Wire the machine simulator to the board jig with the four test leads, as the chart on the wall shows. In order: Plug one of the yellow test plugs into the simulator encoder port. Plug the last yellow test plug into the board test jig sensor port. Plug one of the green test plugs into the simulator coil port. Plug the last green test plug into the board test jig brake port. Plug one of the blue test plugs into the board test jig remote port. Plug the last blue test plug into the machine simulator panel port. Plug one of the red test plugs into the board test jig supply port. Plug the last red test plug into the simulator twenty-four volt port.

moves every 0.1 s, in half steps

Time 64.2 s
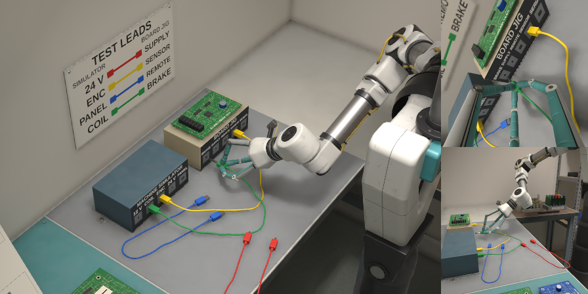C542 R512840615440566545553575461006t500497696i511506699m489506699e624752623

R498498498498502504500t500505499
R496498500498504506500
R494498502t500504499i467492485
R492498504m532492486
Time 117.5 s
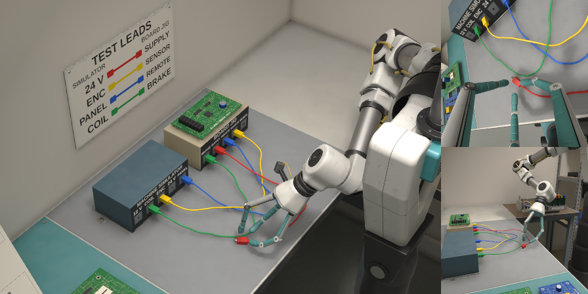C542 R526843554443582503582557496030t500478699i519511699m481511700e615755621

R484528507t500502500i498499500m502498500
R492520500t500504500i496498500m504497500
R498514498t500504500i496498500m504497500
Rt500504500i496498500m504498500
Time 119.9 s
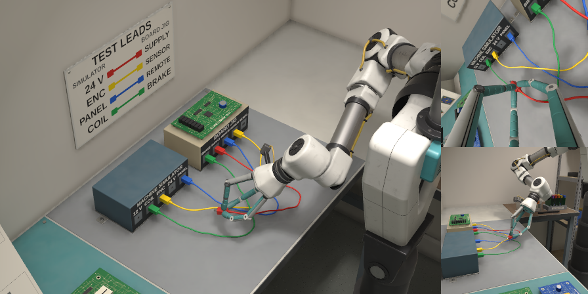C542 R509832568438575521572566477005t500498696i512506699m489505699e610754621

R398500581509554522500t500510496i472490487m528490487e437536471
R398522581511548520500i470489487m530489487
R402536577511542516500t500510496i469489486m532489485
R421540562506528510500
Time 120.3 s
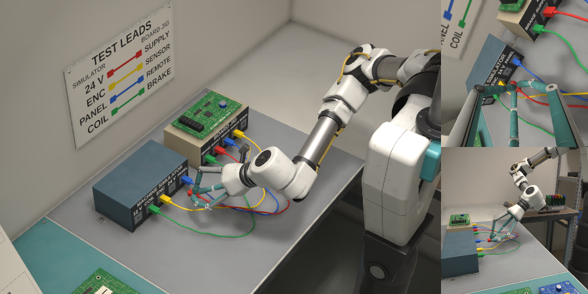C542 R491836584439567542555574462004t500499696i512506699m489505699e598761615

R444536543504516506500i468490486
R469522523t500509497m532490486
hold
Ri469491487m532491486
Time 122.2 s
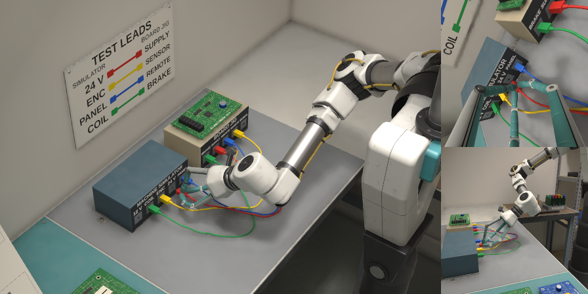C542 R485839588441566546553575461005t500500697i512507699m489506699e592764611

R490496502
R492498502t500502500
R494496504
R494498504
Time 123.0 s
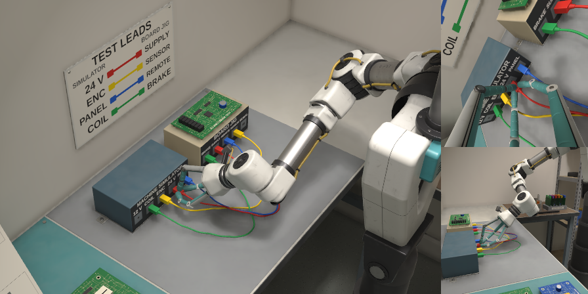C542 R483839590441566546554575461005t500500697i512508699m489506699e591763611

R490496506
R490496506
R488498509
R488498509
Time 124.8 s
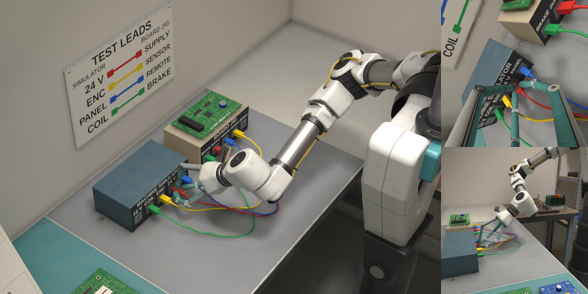C542 R481839591441566547553575461010t500499696i514511699m487509700e590763611

R519508485509500512500t500491501i504502500m496502500
R531518475517500523500t500496503i499497500m502498500
R535524472521498529500i498496500m504496500
R531520475520498531500m504497500
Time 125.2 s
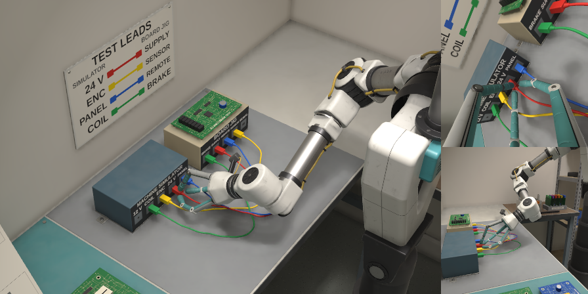C542 R485841589435556551545583467013t500492699i514509699m487508700e594769608

R519512483513498521500t500498500i497497500m504497500
Ri496498500m504498500
Ri496498500m504498500
Ri496498500m505498500
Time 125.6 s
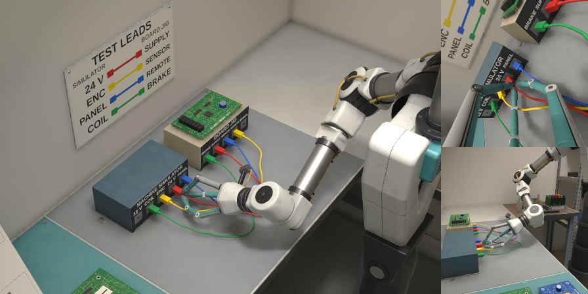C542 R487842587429546553537589472007t500491699i510506699m492504700e596772606

Ri496498500m505498500
Ri496498500m505497500
R498494500i496498500m505497499
R494490502i495497500m506496499
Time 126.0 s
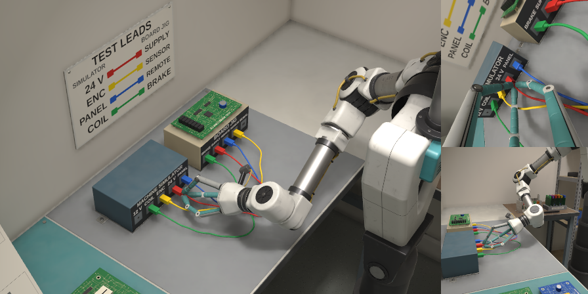C542 R487842587429547553537589472004t500490699i508504700m494503701e596772606

R490490506i494497500m507496499
R488490509t500501500i497498499m504498498
R486492511t500510496i486492493m515491492
R485492513t500522491i471483485m529482484
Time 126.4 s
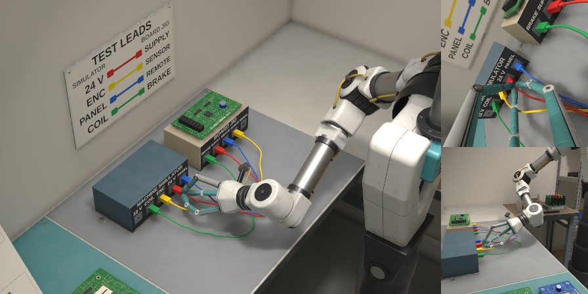C542 R486841588429547553538588472000t500494698i508504699m495503700e596772607

Rt500531485i458476474m542475473
Rt500531484i455475472m544474471
R488494509
Ri456475473
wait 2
R486496507
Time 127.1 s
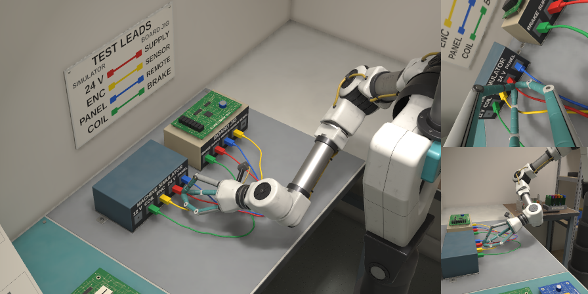C542 R486841588430547553538588472000t500496697i507504699m496503699e596772607

hold
R482496509
R481494513
R479492517
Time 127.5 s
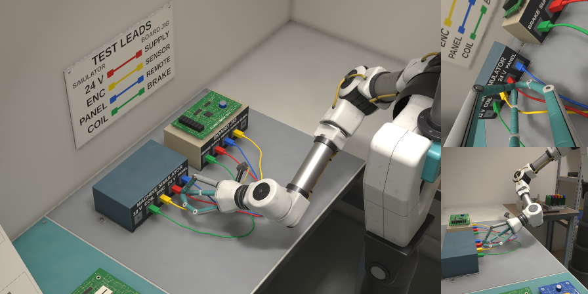C542 R485841588429547553538588472000t500496697i507503699m496503699e595772607

R479492517
R481490519m543474472
R479490521
hold
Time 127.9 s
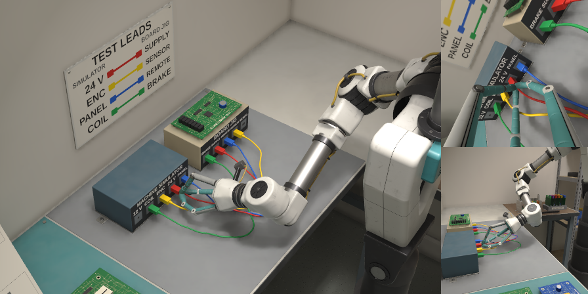C542 R484841588430548553538588471000t500500695i506504699m498506698e595771607

R481490521t500525488
hold
hold
R489494513
R496496506m541472473
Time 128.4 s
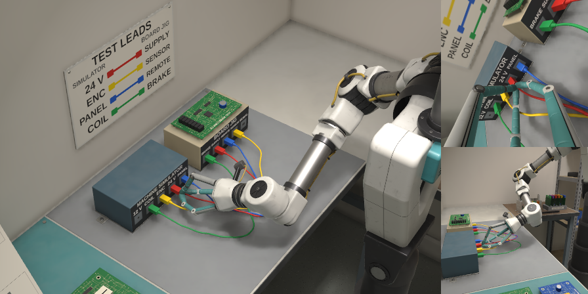C542 R484841588430548553538588471000t500500695i507504699m498506699e595771607

R502498500t500515493i468482482m530478482
R506500498t500497501i490495495m506492495e500500500
R506500496t500484504i507505500m489502500
R508496496t500489504i503503500m492501501
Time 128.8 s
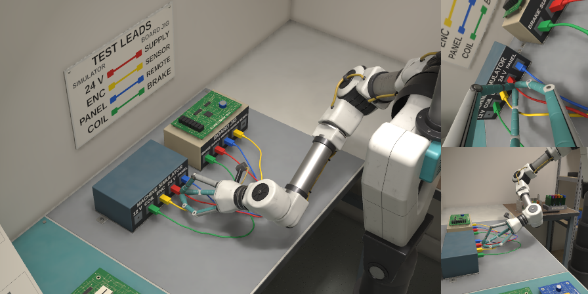C542 R485841588429547553537589472007t500490698i509504698m493506698e595772606

R519476487500500498500t500487503i508507501m488504501
R535454480496500494500t500489501i511507501m488506501
R551426482491500486500t500486500i514508500m487508500
R566410489485500479500t500490500i510506500
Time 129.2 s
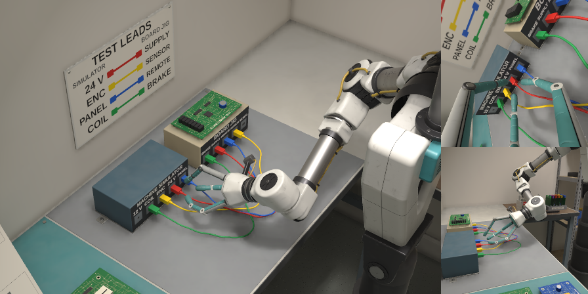C542 R492833585432552552542585469039t500474700i522513699m478513699e598769610

R576400496481500477500i505503500e551434556
R582398504481500475500
R585400510485502479500
R583406514487502483500
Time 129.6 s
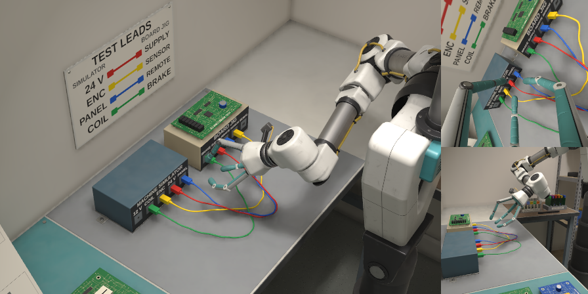C542 R507816586441567545553575460045t500471700i525515699m475515699e608757619

R571426515491500488500
R553446512
R530470507
hold
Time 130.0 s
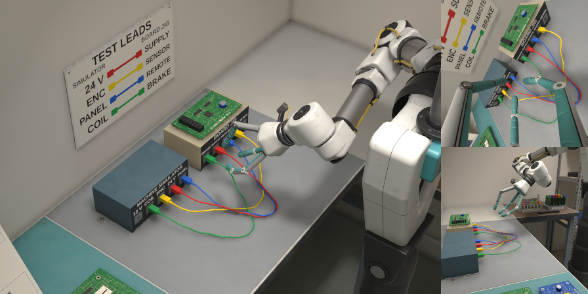C542 R516808589443570543556571458045t500471700i525515699m475515699e617750624

R502494498
hold
R500498496
hold
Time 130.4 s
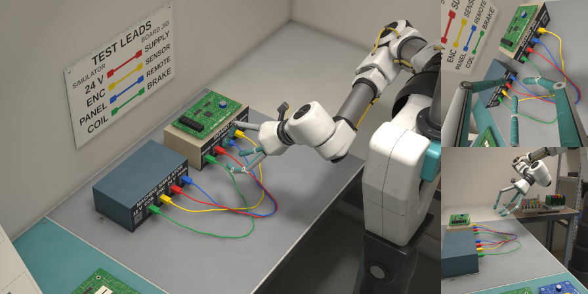C542 R516808589443570543556571458045t500471700i525515699m475515699e617750624

hold
hold
hold
hold
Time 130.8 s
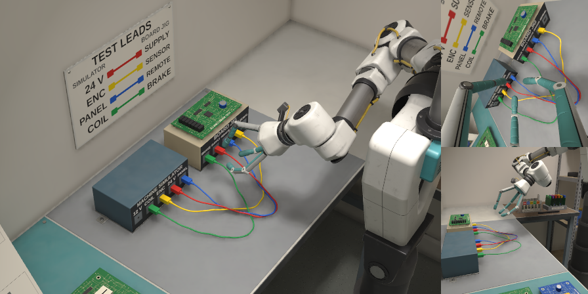C542 R516808589443570543556571458045t500471700i525515699m475515699e617750624

hold
hold
hold
hold
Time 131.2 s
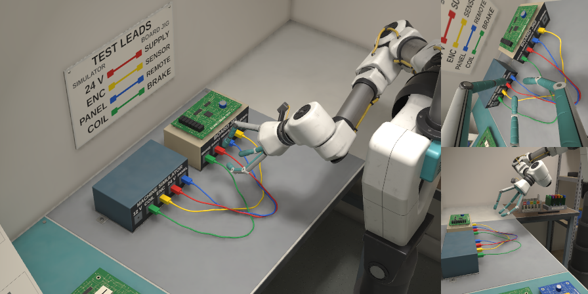C542 R516808589443570543556571458045t500471700i525515699m475515699e617750624

done
